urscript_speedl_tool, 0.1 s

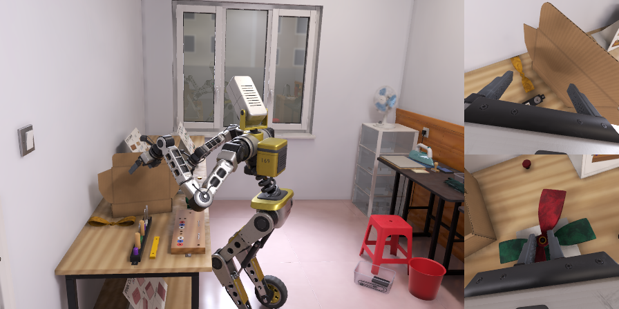R -309 720 2112, -67 74 0, -1 -1 100, 24. L -402 519 1630, -61 69 38, 54 1 84, 110. Base. Camera 800, 1 26 97, 100 -3 0

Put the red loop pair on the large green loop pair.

speedl(in_tool([-0.016, 0.000, 0.018, 0.00, 0.00, 0.00]), a=5) # right
rq_move(255) # right
speedl(in_tool([0.000, 0.000, 0.000, 0.00, 0.00, 0.00]), a=5) # left
rq_move(0) # left
set_base([0.000, 0.000, 0.00])
